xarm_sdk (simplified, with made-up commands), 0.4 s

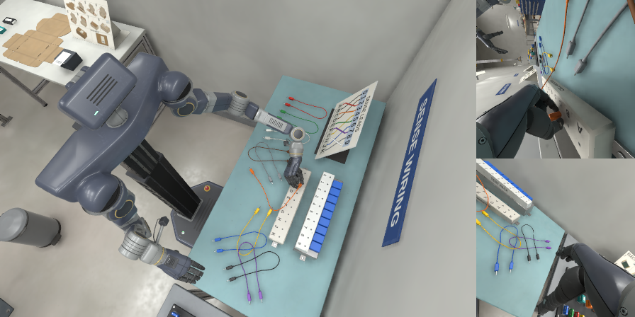R 321 -281 234, 0 0 -100, 100 0 0, 96, tips 15 -12 123, 21 106 124, 4 106 125, -13 107 122, -28 104 102. L 576 228 53, 70 -32 -64, 43 90 2, 6, tips 16 -34 123, 15 -65 126, 7 -45 62, -10 -43 56, -22 -41 51. Base. Camera 623 -216 1222, -28 35 -89, 89 43 -12
right.set_servo_cartesian([321.2, -281.3, 234.1, -179.9, -0.1, 90.0])
right.set_gripper_position(850)
right.move_thumb(14.9, -12.0, 123.1)
right.move_index(21.1, 105.6, 124.2)
right.move_middle(3.9, 106.3, 125.3)
right.move_ring(-12.6, 106.7, 121.6)
right.move_little(-28.2, 104.3, 102.2)
left.set_servo_cartesian([576.3, 228.4, 52.7, 178.1, 50.1, 152.8])
left.set_gripper_position(49)
left.move_thumb(16.1, -34.4, 123.1)
left.move_index(14.9, -64.9, 125.8)
left.move_middle(6.7, -45.0, 62.5)
left.move_ring(-10.0, -42.8, 56.0)
left.move_little(-21.9, -41.4, 50.9)
base.move(0.0, 0.0, 0.0)

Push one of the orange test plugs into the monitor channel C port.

right.set_servo_cartesian([321.3, -281.2, 234.1, -179.9, -0.1, 90.0])
left.set_servo_cartesian([576.4, 227.6, 60.1, 178.5, 50.0, 153.1])
left.set_gripper_position(96)
left.move_thumb(15.6, -29.5, 124.1)
left.move_index(15.0, -65.7, 125.0)
left.move_middle(6.7, -43.6, 70.6)
left.move_ring(-10.0, -40.2, 64.8)
left.move_little(-21.5, -39.6, 56.9)
base.move(-0.1, -0.1, 0.0)
